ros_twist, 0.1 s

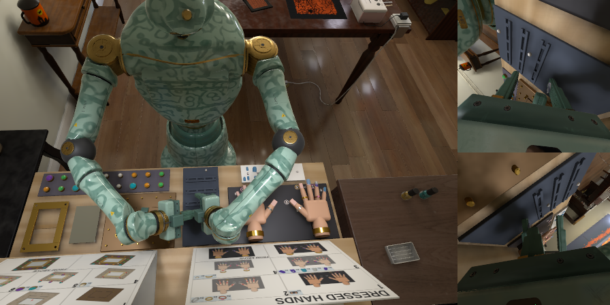R 556 19 836, -32 74 -60, -90 -3 44, 0. L 527 33 823, -50 -39 -77, 83 3 -56, 60. Base. Camera 784 75 1682, -47 7 -88, 5 100 5

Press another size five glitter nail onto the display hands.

right_twist: {linear: {x: -0.001, y: 0.005, z: -0.006}, angular: {x: 0.00, y: 0.00, z: 0.00}}
right_gripper: {position: 0.000}
left_twist: {linear: {x: 0.000, y: 0.000, z: 0.000}, angular: {x: 0.00, y: 0.00, z: 0.00}}
left_gripper: {position: 0.060}
cmd_vel: {linear: {x: 0.000, y: 0.000}, angular: {z: 0.00}}
